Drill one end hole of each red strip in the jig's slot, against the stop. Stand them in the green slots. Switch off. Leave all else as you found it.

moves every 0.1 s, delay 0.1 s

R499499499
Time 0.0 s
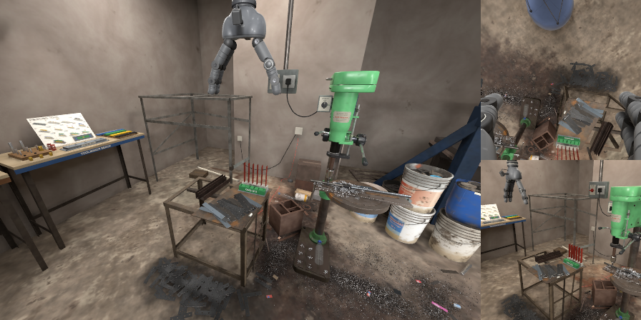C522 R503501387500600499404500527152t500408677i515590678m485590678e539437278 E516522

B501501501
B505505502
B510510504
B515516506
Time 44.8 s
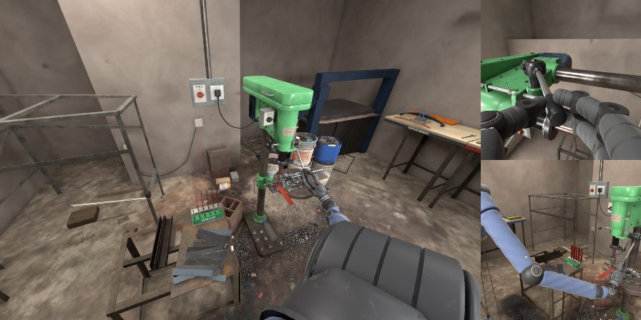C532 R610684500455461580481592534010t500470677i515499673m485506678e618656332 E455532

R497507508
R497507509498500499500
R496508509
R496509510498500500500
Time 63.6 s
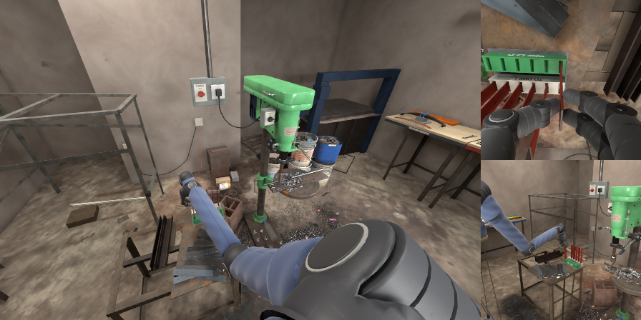C532 R420719466491596525406500467001t500488676i515512678m485512678e500671343 E455532

Rt500494500i500505500
Ri500503501
R500497498t500497501
R500494498m500501500
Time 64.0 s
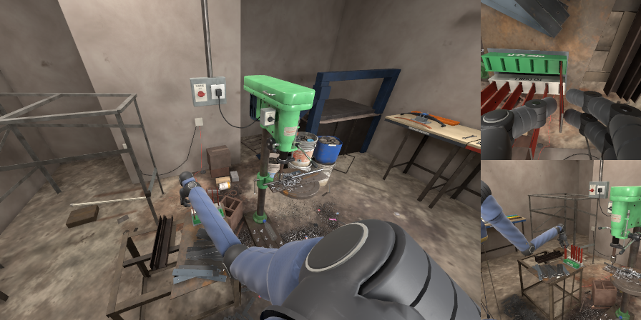C532 R420719466491596525406500467012t500482676i515516678m485516678e500671343 E455532

R500489498
R500480499500500499500
R501473502500501498500
R501470506501502495500
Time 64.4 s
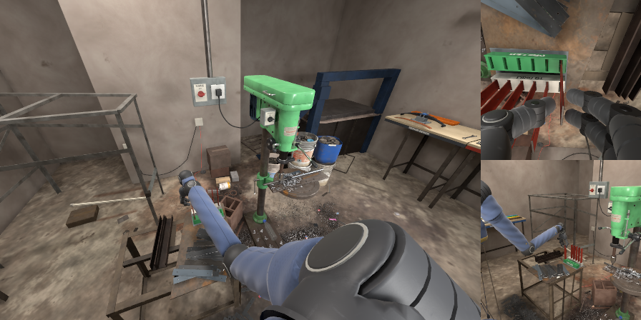C532 R420713466492596525406501467013t500481677i515517678m485517678e500670345 E455532

R501471512502502492500
R501477520503502489500
R502485526504503487500
R503490529504503486500
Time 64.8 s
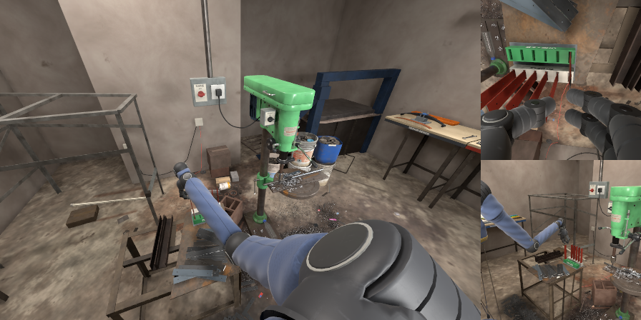C532 R420703473505596529406514470013t500481677i515517678m485517678e502660359 E455532

R503492527503503487500
R503494521503502490500
R502494514502501494500i500501500
R501496506
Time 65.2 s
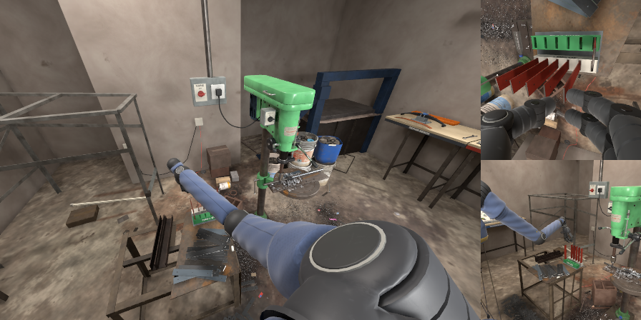C532 R422702483523592533409532475013t500481677i515517678m485517678e499647370 E455532

R500497501501500500500
R500498498
hold
hold
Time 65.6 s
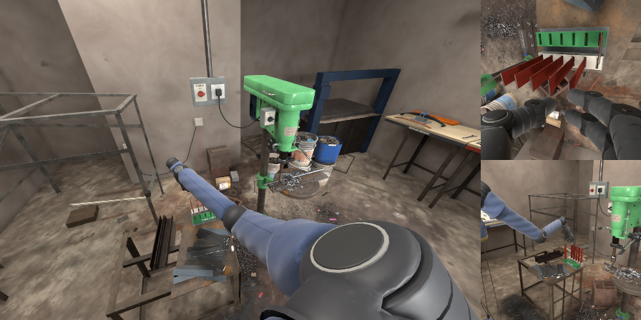C532 R422701485524591534409533476013t500481677i515517678m485517678e499647371 E455532

hold
hold
hold
R500504499
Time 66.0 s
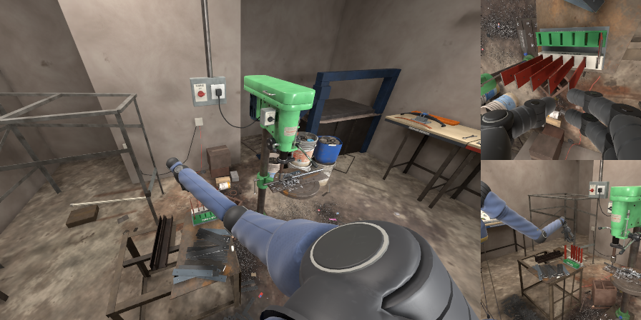C532 R422701485524591534409533476013t500481677i515517678m485517678e499647370 E455532

R500510499499501499500
R500515499
R500517500
R500519499
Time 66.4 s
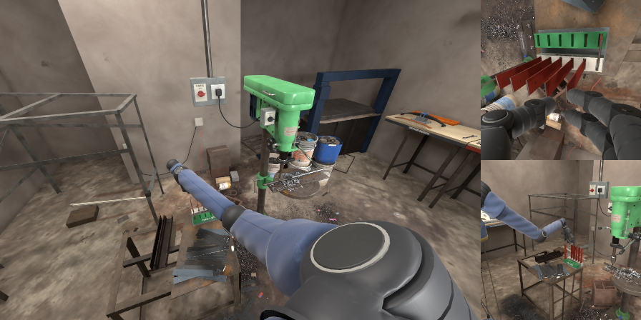C532 R422707485525591532409533476013t500481677i515517678m485517678e497647370 E455532

R500519499500501500500
R500518498
R500517498
R501514498
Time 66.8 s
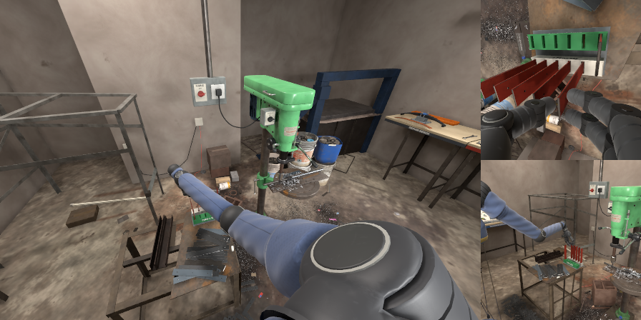C532 R422715485526591532409534477013t500481677i515517678m485517678e496647369 E455532

R501510499
hold
R500500498
hold
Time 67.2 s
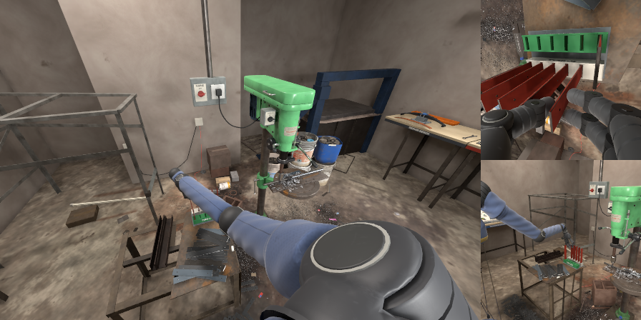C532 R422720485525591532409533477013t500481677i515517678m485517678e495647369 E455532

Rt500505500i500496500m500496500
Ri500495500
R500497499t500505500i500495500m500495500
Rt500505500i500495500m500495500
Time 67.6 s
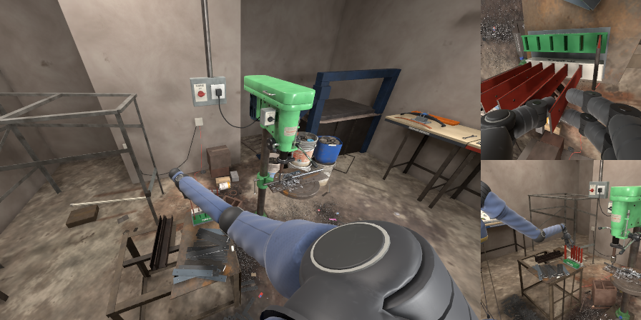C532 R422720485525591532409533477006t500485677i515514678m485514678e495647369 E455532

Rt500505500i500495500m500495500
Rt500501500i500499500m500499500
Rt500511494i500492496m500492496
Rt500522488i500483492m500484492
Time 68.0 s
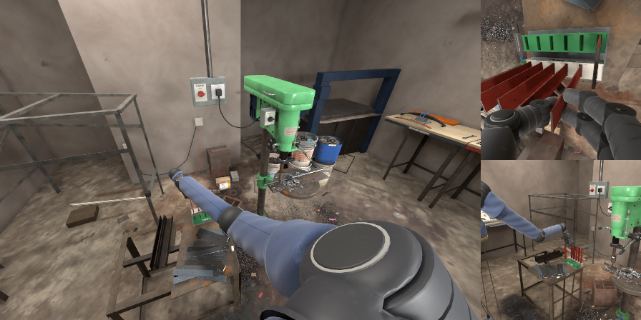C532 R422720485525591532409533477002t500487678i515512679m485511679e495647369 E455532

Rt500530482i500477488m500477488
Rt500528484m500478489
Rt500528484i500477489
hold
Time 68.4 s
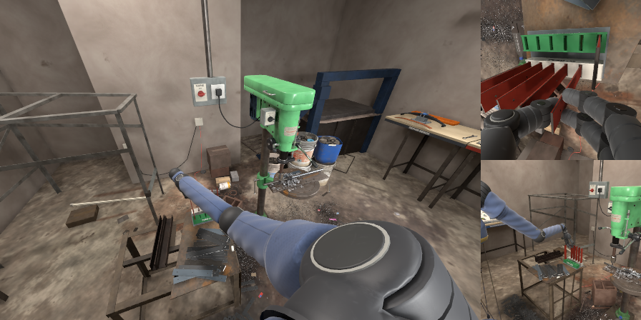C532 R422720485525591532409533477000t500490676i515510677m485510677e495647369 E455532

hold
hold
hold
R502496499
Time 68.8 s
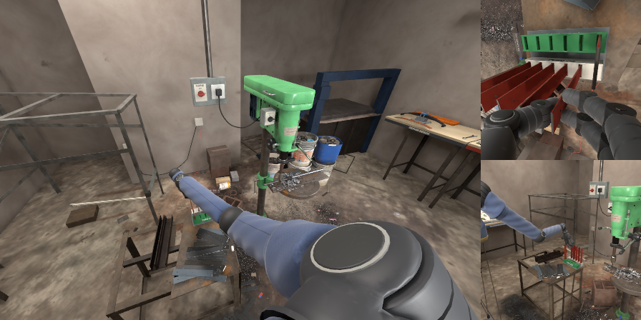C532 R422720485525591532408533477000t500490676i515510677m485510677e495647369 E455532

hold
hold
hold
R500495498499499502500
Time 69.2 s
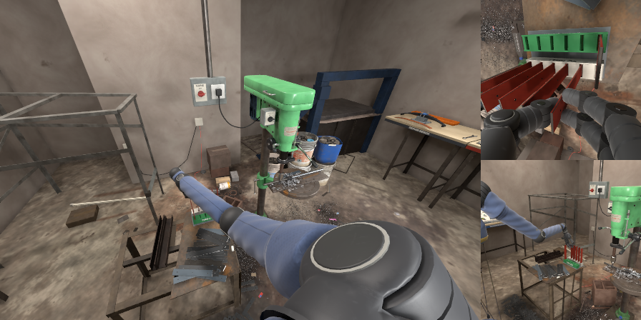C532 R422720485525592532408533477000t500490676i515511677m485510677e496647369 E455532

R501492498498498506500
R502489499497497510500
R503486499496497513500
R503483499496496515500
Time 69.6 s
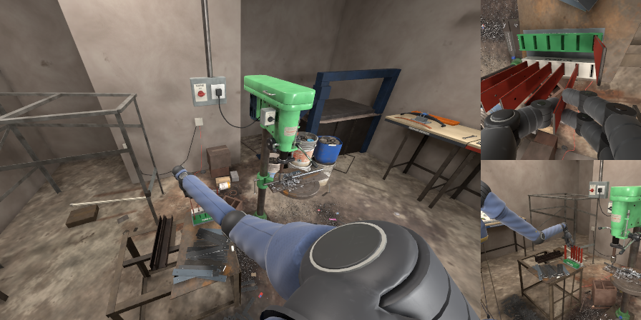C532 R423717485513595529406521472000t500490676i515511678m485510677e498653364 E455532

R503483497496495515500
R504480493498495513500
R506478486502494511500
R512478474506492507500
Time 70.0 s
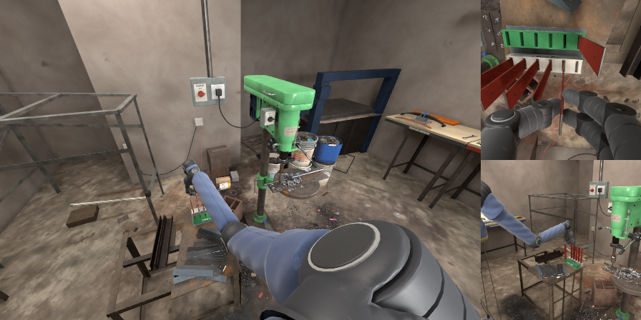C532 R424709483490596525406500465000t500492675i515511678m485510677e498662354 E455532

R517480463509490504500t500525486i500476488m500477489
R521484459511489501500
R526488460512488499500
R534493467514489497500e543530462
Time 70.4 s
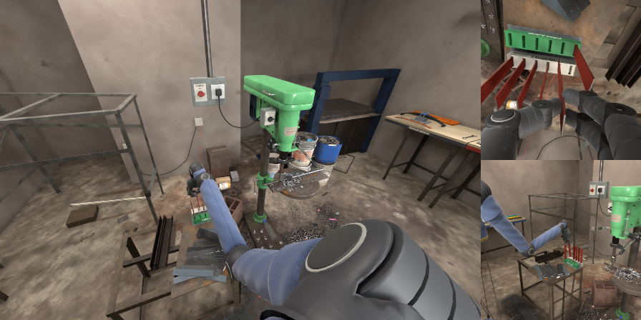C532 R431702469481592535412500452000t500492675i515511678m485510678e509678335 E455532

R542497475515490496500
R549500483515491495500
R554500487516491494500
R554501488516491494500
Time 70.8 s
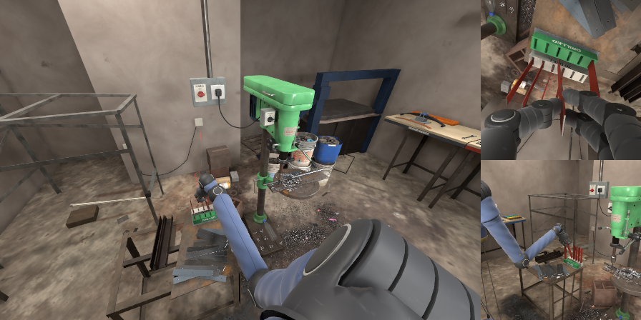C532 R450701461480583552421517441000t500492675i515511678m485510678e536687323 E455532

R554501488516491495500
R553501488516492495500e585496482
R552501489516492495500e584490481
R552502488516491495500e571492471
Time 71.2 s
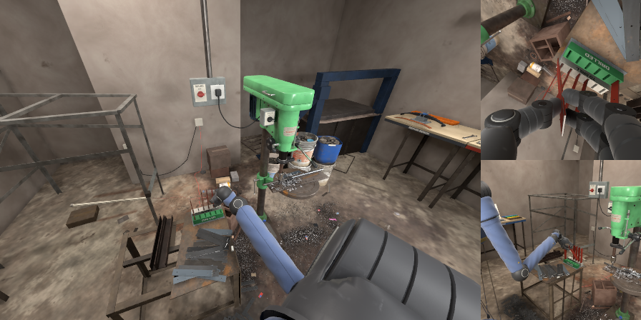C532 R473702457479571567430537439000t500492675i515511678m485510678e572686316 E455532

R554501488516491495500e565490466
R554501488516492495500t500524487m500476488e567484467
R555500489517492494500e568477471
R556502489517492494500e563475469
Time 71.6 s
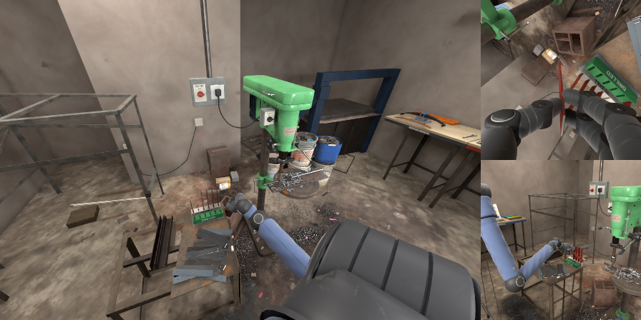C532 R495702453474556578442556441000t500491675i515511678m485510678e600680302 E455532

R555501489517491495500e556475468
R554502489517491495500e550474468
R555502489518492495500
R555502489518492495500
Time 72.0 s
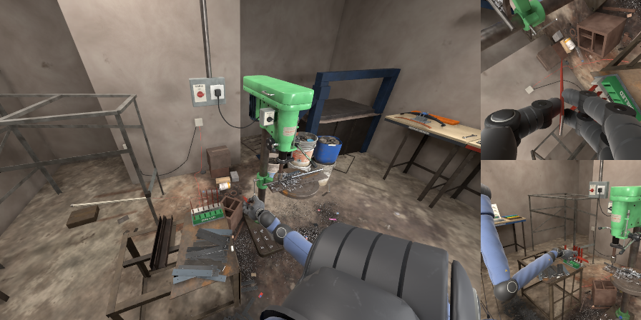C532 R518704449467539586454573449000t500491675i515511678m485510678e622668289 E455532

R555501489517492495500
R555501489517492494500
R556501490517492494500
R555502490517492495500
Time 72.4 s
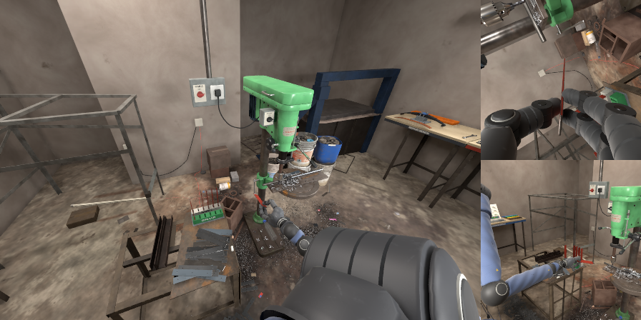C532 R542704445459521589466587464000t500491675i515511678m485510678e637656280 E455532

R553502491517492495500
R549503495516494494500
R545504500515497493500e503497498
R536507507514502491500
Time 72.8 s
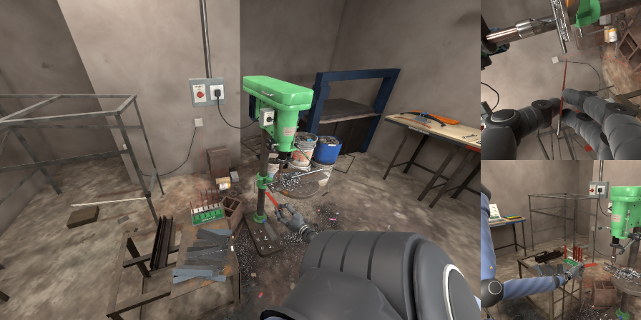C532 R564705443450504587477596482000t500491675i515511678m485510678e644649277 E455532

R529510513513506490500
R523510517512508490500
R520511517510509490500
R515508515508508492500
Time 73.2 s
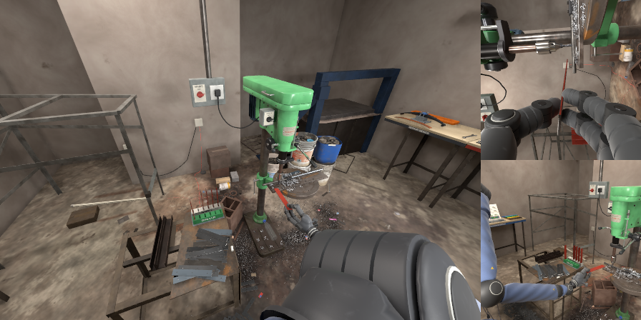C532 R576710449457495590491600501000t500490676i515510678m485509677e638655280 E455532

R511505511506506494500
R506502505
R501499501
R499498499501501500500
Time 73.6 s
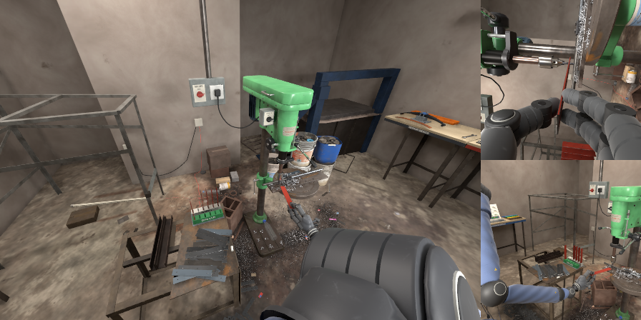C532 R581712452462492592498600508000t500490676i515510678m485509677e636658281 E455532

hold
hold
hold
hold
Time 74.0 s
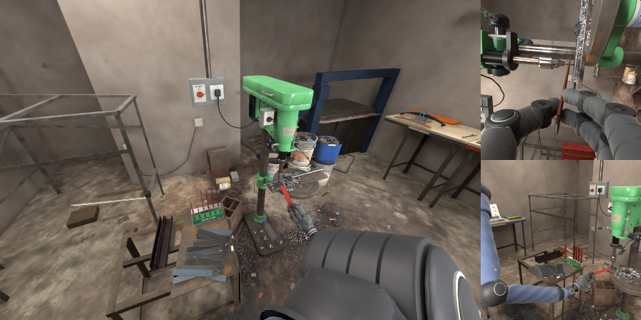C532 R581712453463492593498600508000t500490676i515510678m485509677e635658281 E455532

R499498500
R499499501
hold
hold
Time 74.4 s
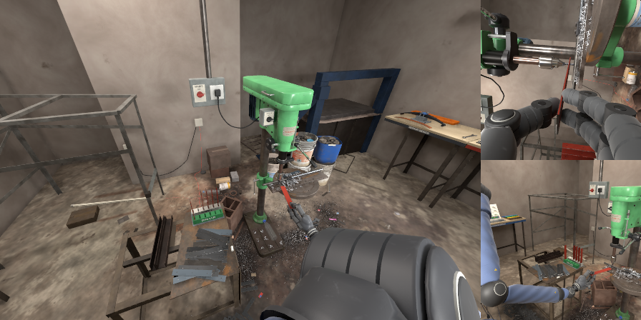C532 R581713453463492593498600508000t500490676i515510678m485509677e635658282 E455532

R499498499
hold
hold
hold
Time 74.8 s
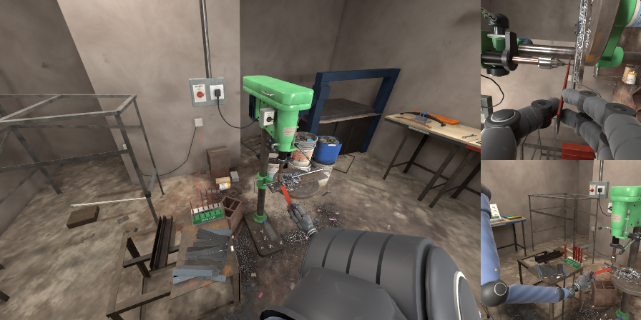C532 R581713453463492593498600508000t500490676i515510678m485509677e635658282 E455532

hold
hold
hold
hold
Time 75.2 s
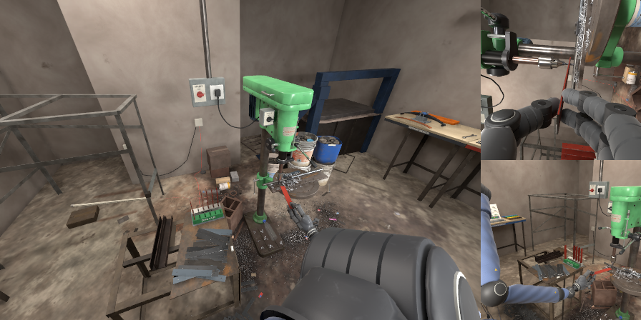C532 R581713453463492593498600508000t500490676i515510678m485509677e635658282 E455532

hold
hold
hold
hold
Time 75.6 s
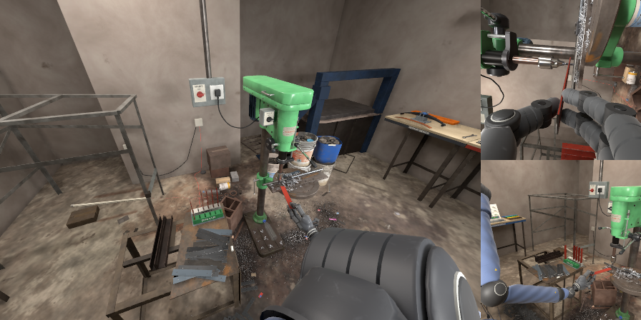C532 R581713453463492593498600508000t500490676i515510678m485509677e635658282 E455532

hold
hold
hold
hold
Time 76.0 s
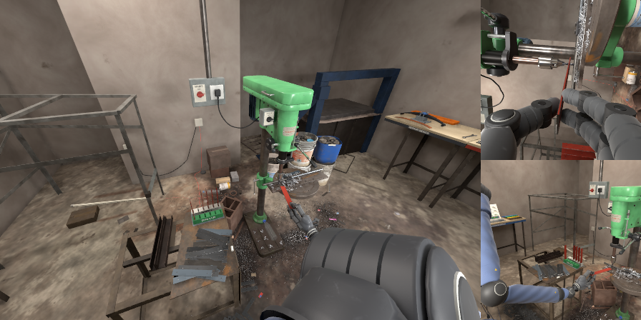C532 R581713453463492593498600508000t500490676i515510678m485509677e635658282 E455532

hold
hold
hold
R501504500500498499500
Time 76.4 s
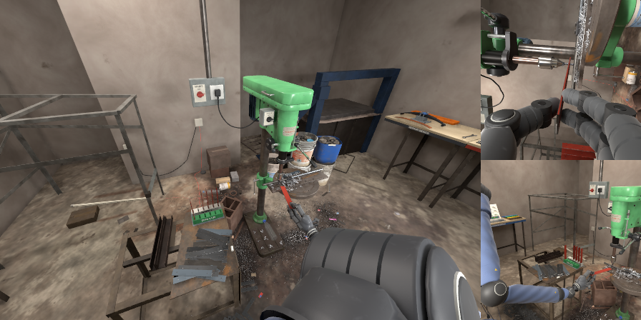C532 R581713453463492593498600508000t500490676i515510678m485509677e635658282 E455532

R501510501500496498500
R501512501500497498500
R500511500
R498508499499500500500
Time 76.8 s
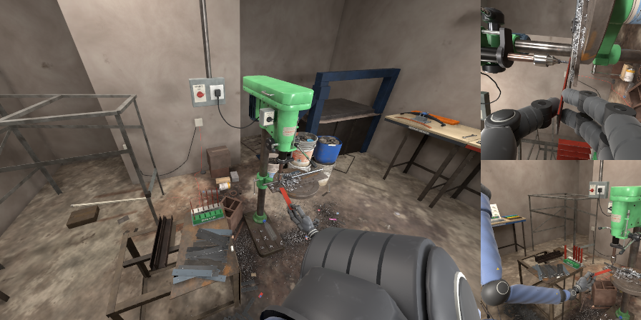C532 R581717453460493591500600508000t500490676i515510678m485509677e635658284 E455532

R498506499
R499502499499499500500
R501501501500496500500
R509499507500491500500
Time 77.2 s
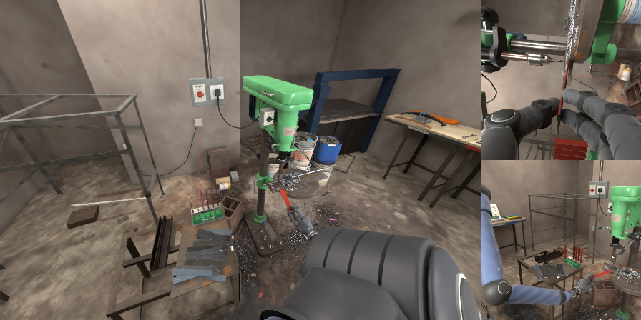C532 R581720453459494591500600506000t500490676i515510677m485509677e635658286 E455532

R517499514500487500500
R518498519500487500500
R512499521500490501500
R504500522500494502500
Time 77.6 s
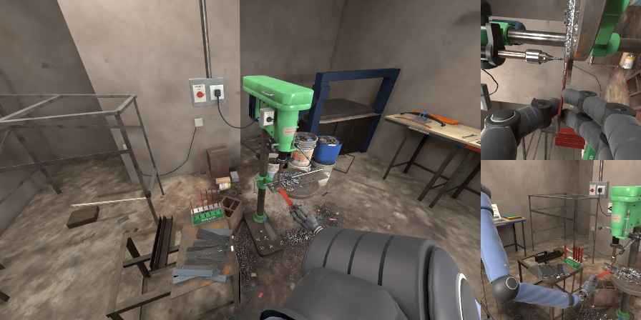C532 R586721459444494583498600506000t500490676i515510677m485509677e637652299 E455532

R498500522501497503500
R495500518
R494500515501500502500
R496499511500501501500
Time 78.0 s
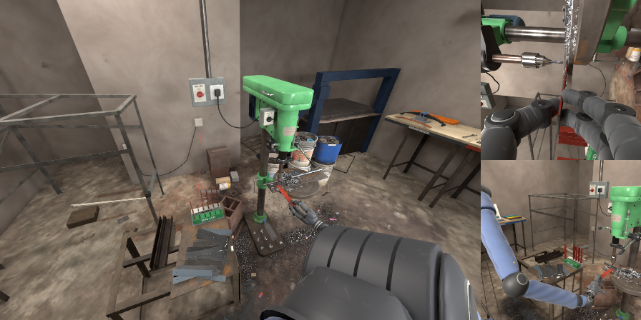C532 R586721468441491580495600507000t500490676i515510677m485509677e632655307 E455532

R498498508
hold
hold
R499498501
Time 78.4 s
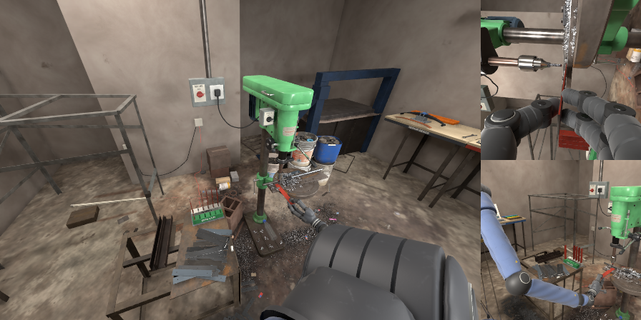C532 R585721470441491581494600507000t500490676i515510677m485509677e631655309 E455532

hold
R499498499
hold
hold
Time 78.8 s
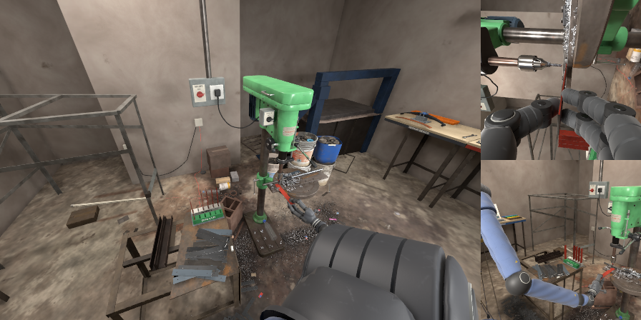C532 R585722470442491581494600507000t500490676i515510677m485509677e631655309 E455532

hold
hold
hold
R500498499
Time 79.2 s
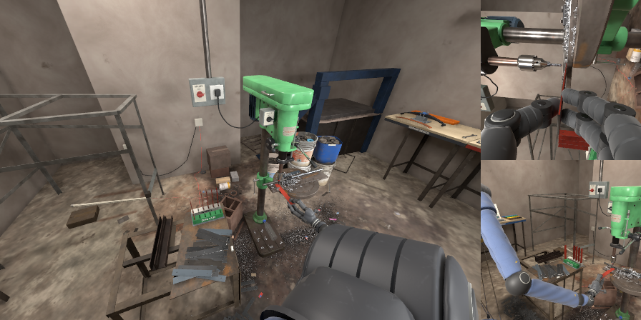C532 R585722470442491581494600507000t500490676i515510677m485509677e631655309 E455532

hold
hold
Rt500516492i500484493m500485493
Rt500504499i500496499m500496499
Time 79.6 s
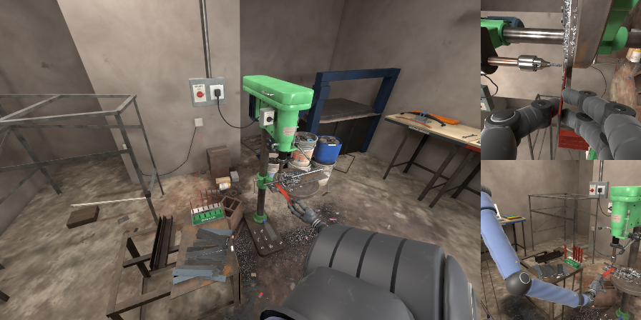C532 R585722470442491581494600507000t500490676i515510677m485509677e631655309 E455532

Rt500499500i500501500m500501500
Rt500498500i500502500m500502500
Rt500497499i500503499m500503499
Rt500495500i500505500m500505500
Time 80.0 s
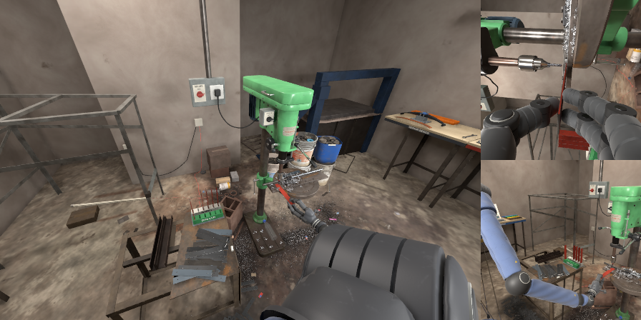C532 R585722470442491581494600507002t500488677i515512678m485512678e631656309 E455532

Rt500494500i500506500m500506500
Rm500506500
Ri500502500m500504500
Rm500501500
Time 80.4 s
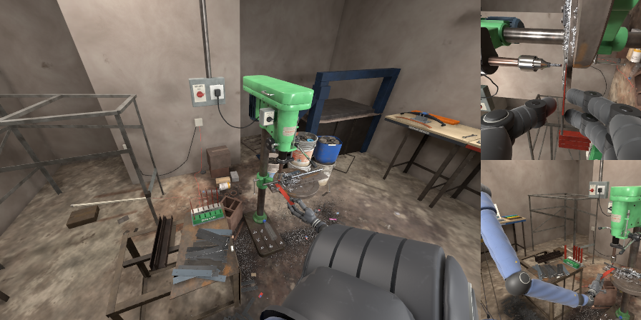C532 R585722470442491581494600507013t500482676i515517678m485518678e631656309 E455532

R500498498t500494500i500506500m500505500
R501498495
R503498490t500495500
R506499482
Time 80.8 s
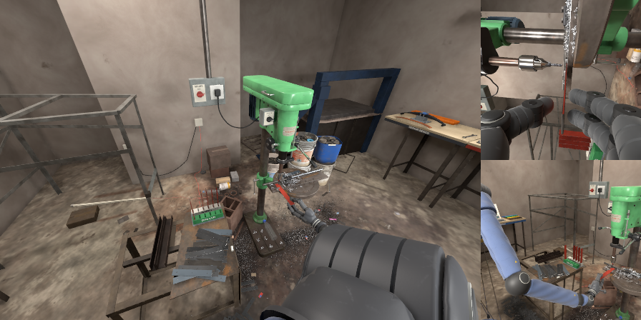C532 R586721469442491581494600507023t500477676i515522678m485522678e632655307 E455532

R508498476t500499500
R511496471
R514490473
R518479481501501501500
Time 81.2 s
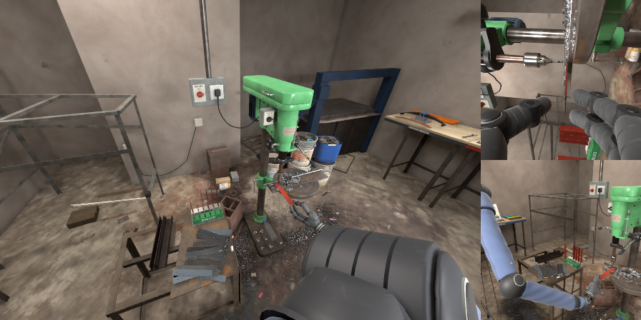C532 R590721459442491581494600506026t500475676i515523678m485523678e638652298 E455532

R519468492502501501500
R520460501502502501500
R520455507503502501500e512487494
R520452509503502502500e510488496
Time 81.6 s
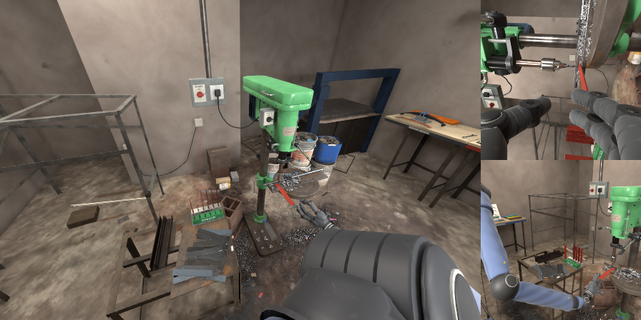C532 R598707457444489582493599508026t500475676i515523678m485523678e645645292 E455532

R521452510502502502500e511487497
R520452510502503501500
R520452510503503501500
R520452509503503501500
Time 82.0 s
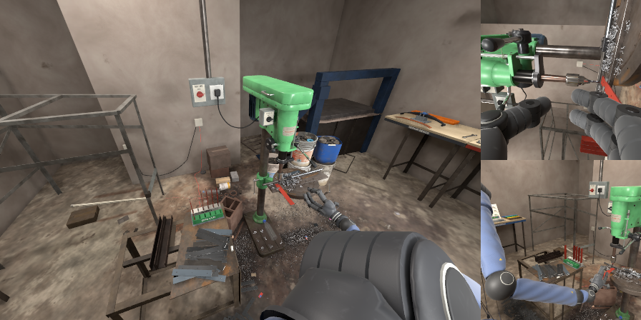C532 R607687461447486584492599511026t500475676i515523678m485523678e652637290 E455532

R520453510502503502500
R520453510502503502500
R517457512502502501500
R510465517503502501500
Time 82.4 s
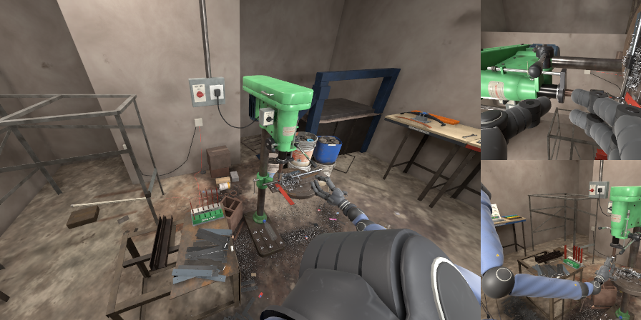C532 R617667466451483585491599514026t500475676i515523678m485523678e657630290 E455532

R504475522
R497485525
R492490527
R490494525
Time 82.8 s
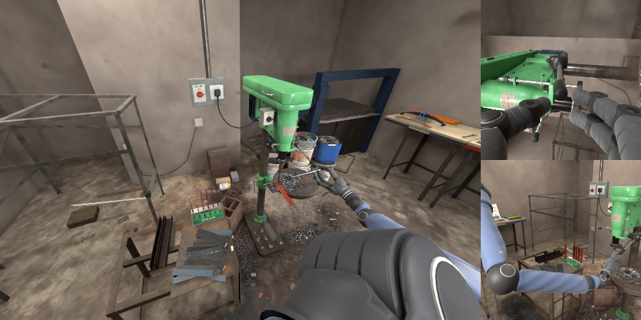C532 R618658476452481585490598516026t500475676i515523678m485523678e655629298 E455532

R491494520
R494495514
R496496509
hold
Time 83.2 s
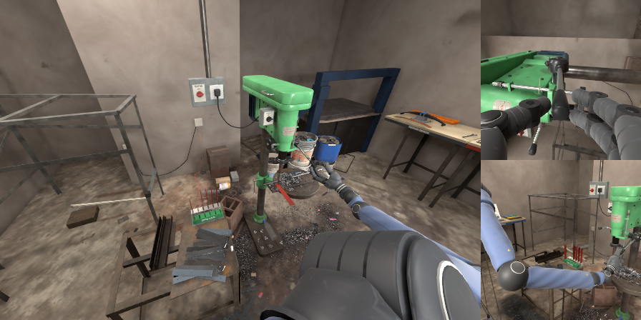C532 R615657484452481586490598517026t500475676i515523678m485523678e654629304 E455532

hold
hold
hold
hold
